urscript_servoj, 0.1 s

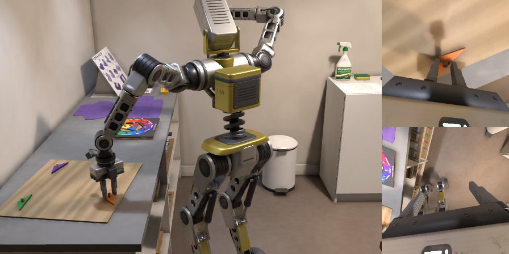R joints -30 133 49 103 -52 91 -138, 394 -249 355, 0 0 -100, 0 -100 0, 110. L joints 56 136 -125 96 -54 34 -63, -76 603 29, 0 0 -100, 10 -99 0, 28. Torso joints 413. Base. Camera -1405 1116 794, 78 -51 -35, -56 -83 -3
servoj([-0.5211, 2.3267, 0.8547, 1.7916, -0.9106, 1.5866, -2.4143]) # right
rq_move(0) # right
servoj([0.9699, 2.3705, -2.1842, 1.6743, -0.9458, 0.5864, -1.0915]) # left
rq_move(191) # left
set_torso([0.413])
set_base([0.000, 0.000, 0.0000])

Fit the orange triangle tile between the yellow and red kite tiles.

servoj([0.9717, 2.3664, -2.1873, 1.6730, -0.9466, 0.5835, -1.0904]) # left
rq_move(255) # left
set_base([0.000, 0.000, 0.0003])
